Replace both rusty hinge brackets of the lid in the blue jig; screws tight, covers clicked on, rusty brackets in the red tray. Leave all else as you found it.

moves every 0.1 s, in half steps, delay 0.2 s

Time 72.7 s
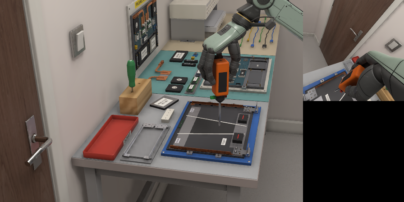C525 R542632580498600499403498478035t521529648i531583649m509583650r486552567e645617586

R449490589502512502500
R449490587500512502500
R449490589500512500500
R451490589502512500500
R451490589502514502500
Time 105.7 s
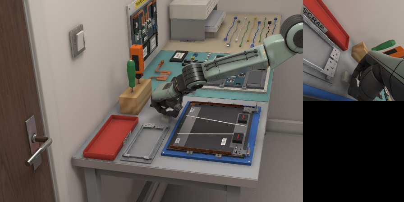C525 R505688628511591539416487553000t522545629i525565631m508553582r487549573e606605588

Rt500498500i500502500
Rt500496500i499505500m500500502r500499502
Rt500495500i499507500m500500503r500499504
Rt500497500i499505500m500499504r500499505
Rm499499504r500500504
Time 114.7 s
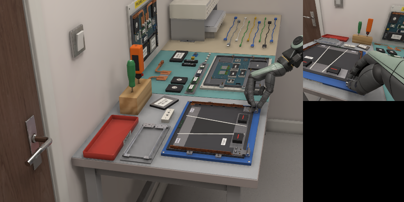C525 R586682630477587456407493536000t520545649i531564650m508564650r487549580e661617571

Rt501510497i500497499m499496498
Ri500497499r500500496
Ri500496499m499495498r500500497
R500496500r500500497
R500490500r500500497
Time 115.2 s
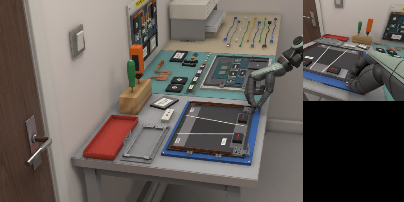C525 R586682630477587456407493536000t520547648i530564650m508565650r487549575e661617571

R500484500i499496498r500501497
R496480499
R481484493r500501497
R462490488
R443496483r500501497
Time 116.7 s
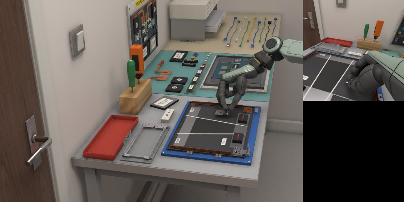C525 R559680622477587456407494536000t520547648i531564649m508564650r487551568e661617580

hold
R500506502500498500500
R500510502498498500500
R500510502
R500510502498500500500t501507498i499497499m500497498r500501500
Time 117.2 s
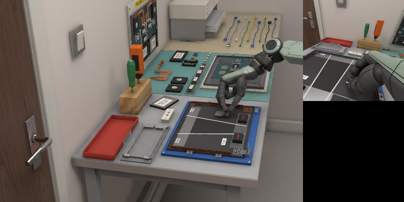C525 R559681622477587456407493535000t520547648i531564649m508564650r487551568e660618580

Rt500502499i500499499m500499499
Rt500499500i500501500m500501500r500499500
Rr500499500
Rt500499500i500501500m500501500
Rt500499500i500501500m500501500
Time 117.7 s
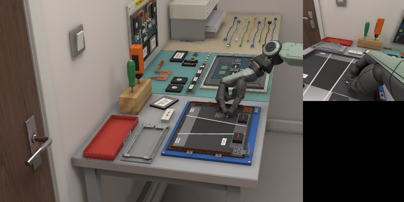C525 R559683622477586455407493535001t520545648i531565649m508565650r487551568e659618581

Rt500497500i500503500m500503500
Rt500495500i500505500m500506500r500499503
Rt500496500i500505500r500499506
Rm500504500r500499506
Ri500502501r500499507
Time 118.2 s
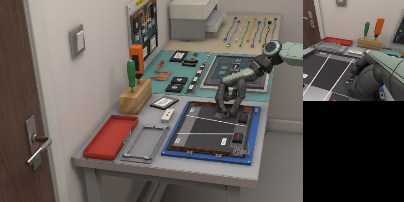C525 R559683622477586455407493535010t519541648i531570649m508571650r487550571e659618581

Rr500499506
hold
Rr500500503
hold
R500498500
R500490500
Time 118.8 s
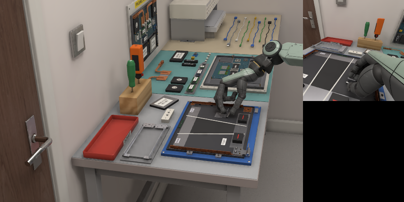C525 R559683622477586455407493535013t520540648i531572650m508572650r487548580e659618581

R500480500500498500500
R498470502502496500500
R497466507504490499500
R496476511508480501500
R494488511510470500500
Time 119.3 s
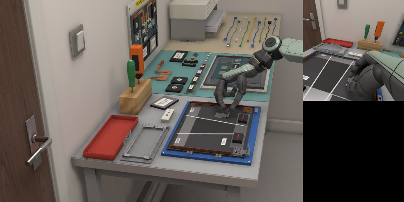C525 R559677623479587455405493531013t520540648i531572650m508572650r487549580e659618581

R492494511512466500500
R492498513512466500500
R494498513514466500500
R494498513514466500500
R494498513512466500500
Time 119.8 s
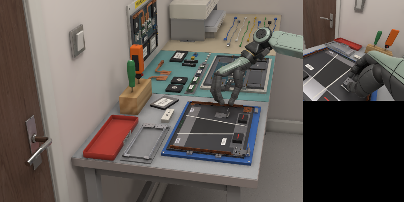C525 R558675626491592462400491501013t520540648i531572650m508572650r487549580e651618590

R492500513512466500500
R492500513514466502500
R494498513514466502500
R496498513512466500500
R494498513512466500500
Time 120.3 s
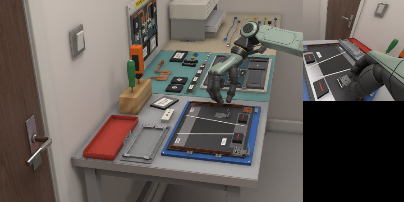C525 R556675630501596473406492467013t520540648i531572650m508572650r487549580e642616599

R492500513514466500500
R494500513514466500500
R494500513514468500500
R494500511514468500500
R496500511512466500500
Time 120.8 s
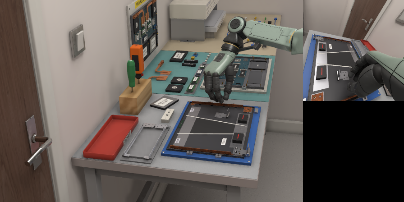C525 R555676635507599487421498438013t520540648i531572650m508572650r487549580e634613606

R496498513512466500500
R496498513514466500500
R496500511514466500500
R496502511514466500500
R496502511512466500500
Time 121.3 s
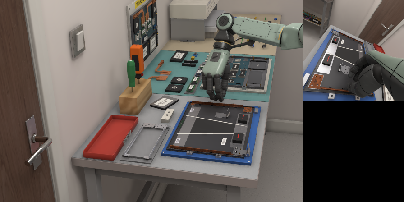C525 R554676639509600503445507417013t520540648i531572650m508572650r487549580e627610610

R496502511512466500500
R497504509512468500500
R497510509510474500500
R497516509508484501500
R499518506504492501500
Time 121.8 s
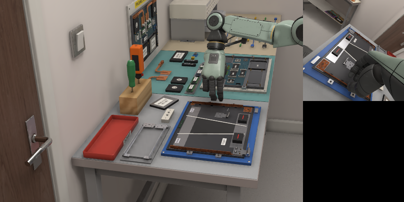C525 R553677642505599516472517405013t520540648i531572650m508572650r487549580e621608611

R500518502
R500512500
R500504500
hold
hold
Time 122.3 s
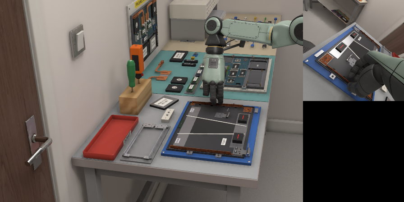C525 R553681643504598518476519405013t520540648i531572650m508572650r487549580e620608612

R500506500
R500512500
R500512500
R500512500
R500510500
R498508500
R498506500502500500500
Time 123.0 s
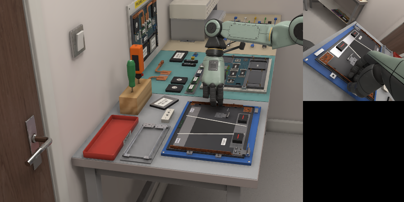C525 R553684643504598518476519405013t520540648i531572650m508572650r487549580e620608612

Ri500501500
hold
Rt500501500i500499500m500499500
Rt500504500i500497500m500495500
hold
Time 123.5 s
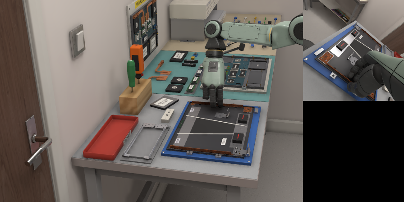C525 R552684643505598519476519405012t520540648i531571649m508572650r487549580e620607612

Rt500504500i500497500m500495500
Rt500504500i500497501m500495500
Rt500504500i500497501m500495500
Rt500504500i500496500m500495499
Rt500502500i500500499m500498499
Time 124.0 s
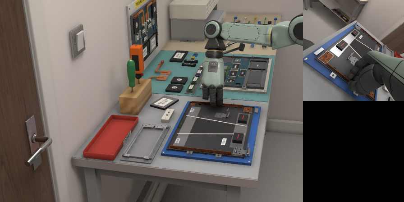C525 R552684643504598519476519405001t520545649i530565650m508566650r487549580e620607612

Rt500506498i500498499m500498498r500500498
Rt501511496i499497498m500497498r500500496
Ri499496498m500496498
Rt501511496i499494498m499495498r500500496
R500502500r500500497
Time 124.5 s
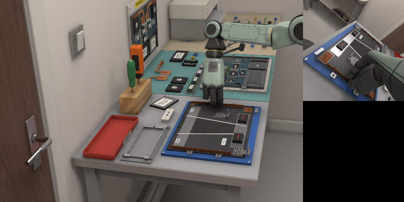C525 R552684643504598519476519405000t520547648i530564649m508564649r487549576e620608612

R500498500r500500497
R500494500r500501497
R500492500t501509498i499496499m500497499r500501497
R500490500t501507498r500501497
R500488500r500501497
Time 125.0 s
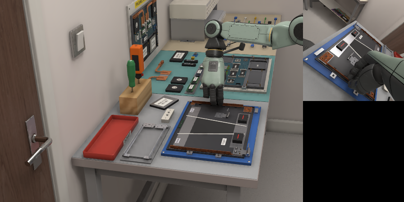C525 R552683643505598519476519405000t520548648i531564650m508564649r487549572e620608612

R500484500r500501497
R500484500r500501498
R500486500
R500492500
hold
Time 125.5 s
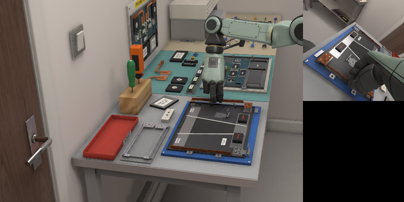C525 R552679643504598519476520405000t520547649i531563650m508564650r487551568e621608611

hold
R495492497498504500500
R487482492498508500500
R474468488498514502500
R460460480498522502500
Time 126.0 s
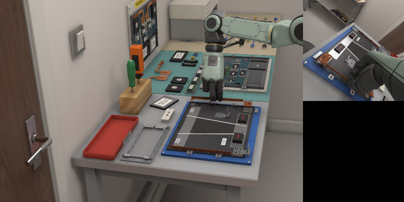C525 R551677642505598518473519406000t520547649i531563650m508564650r487551568e620608611

R446466466498528502500
R432478452499532504500
R422488442497536507500
R417496436497536507500t501509496r500501499
R419500436497536507500t501510496i499495498m500496498
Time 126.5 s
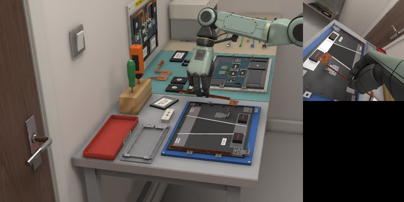C525 R535670632507599515448516416000t520547649i531563650m508564650r487551568e617607608

R419500438497536507500t501511496
R418496440497538507500
R416492442497538509500
R417488448497536509500t501510497
R414482453497536507500
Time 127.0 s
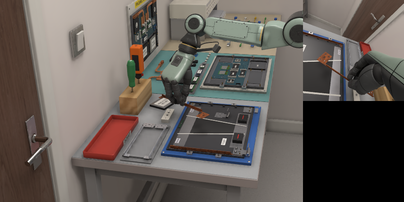C525 R513669615507599510422512439000t520548648i531563650m508564650r487552567e610606602

R413476459497538507500
R411470465497538509500
R414466469497536509500
R413460473497536507500
R410456480499536506500
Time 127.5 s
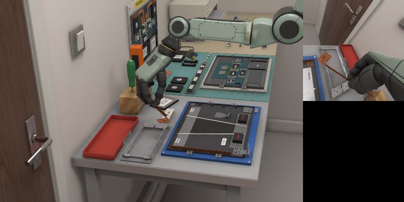C525 R489662604504600505405506469000t520548648i531563650m508564650r487552567e598599597

R408452484499536506500
R412450484499536506500
R417452485499534506500
R429458489499530506500
R442466491499524506500
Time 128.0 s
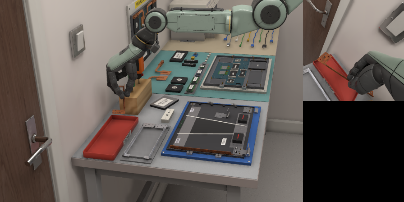C525 R465650598501600501400501502000t520548648i531563650m508564650r487552567e580584593

R461478494501516504500
R475486496500510502500
R490492500t501508497
Rt501507498i499497499m500497499
hold
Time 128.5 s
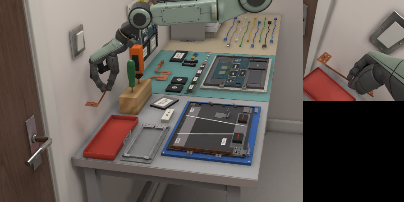C525 R455644597499600501401499516000t520548648i531563650m508564650r487552567e571573591

hold
R500502500t501507498
R500508500e500508500
R500518500e500520500
R500530500e500532500
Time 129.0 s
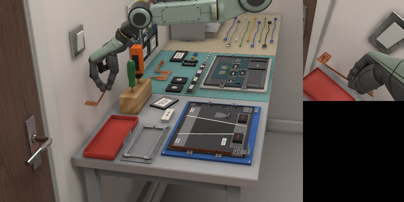C525 R455645597499600501401499516000t520548648i531564650m509565650r487552567e571574591

R500540500e500540500
R500550500e498542500
R500552500e498540500
R498544500e500540500
R500542500e500542500
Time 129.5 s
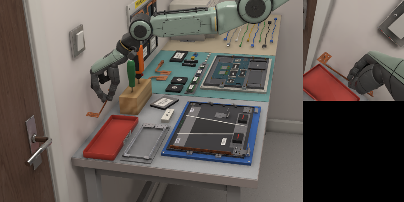C525 R455657597499600501401499516000t520548648i531564650m509565650r487552567e571584591

R500542500e500542500
R500542500e502544500
R500542500e502544500
R500542500e502544500
R500542500e500544500
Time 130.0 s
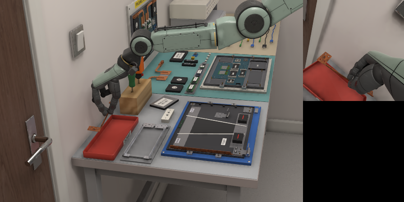C525 R455669597499600501401499516000t520548648i531564650m509565650r487552567e571595591

R500544500e500544500
R500542500e502544500
R500540500e502544500
R500536500e502546500
R500528500e504544499
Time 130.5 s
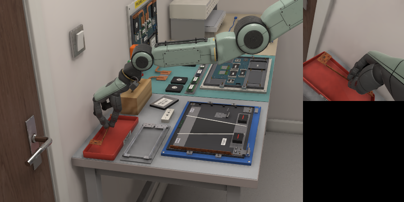C525 R455680597499600501401499516000t520548648i531564650m509565650r487552567e571607591

R500514500
hold
hold
hold
hold
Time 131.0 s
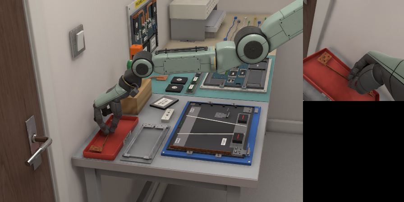C525 R455684597499600501401499516000t520548648i531564650m509565650r487552567e571613591

R500504500500502500500
R500506502500504502500
R501508504502504502500
R501508504t501505499
R500504502500502500500t500502500i500499500m500499500
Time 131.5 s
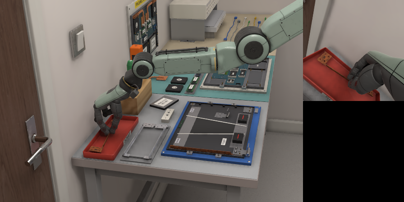C525 R455685597498600501402498518000t520548648i531564650m509565650r487552567e571613590

R500502500t500499500i500501500m500501500
hold
Ri500501500m500501500
Rt500499500i500502500m500502500
Rt500496500i500505500m500505500r500498504
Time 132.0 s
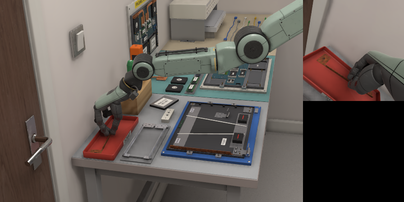C525 R455686597498600502402498519000t520547648i531564650m509566650r487552567e571613590

Rt500493500i500507500m500507499r500497507
Rt500495500r500497509
Rm499504500r500499507
Rr500500505
Rr500500503
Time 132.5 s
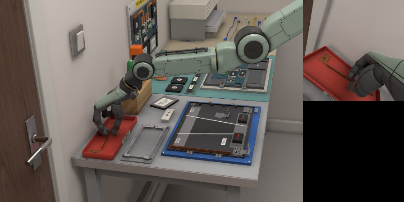C525 R455686597498600502402498519012t520541648i531572650m509572649r487548576e571613590

Rr500500502
hold
Rr500500501
hold
R500490500
R502480500
R506468497m501499500
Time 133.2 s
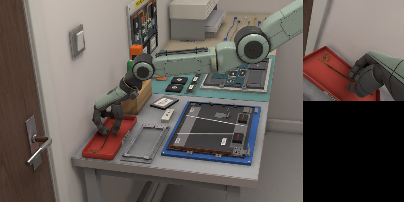C525 R455685597498600502402498519013t520540648i531572650m508573650r487549580e571613590

R515462492
R529472479500504500500m500499500
R546490470500506500500
R559498462500506502500
R566500457498508502500
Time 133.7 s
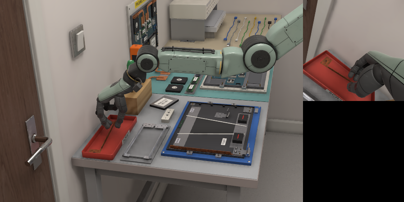C525 R461678594498600501402497522012t520540648i531572650m508572650r487549580e579623588

R562504460498508500500
R550510468
R531516479500502498500
R514520488
R505514495
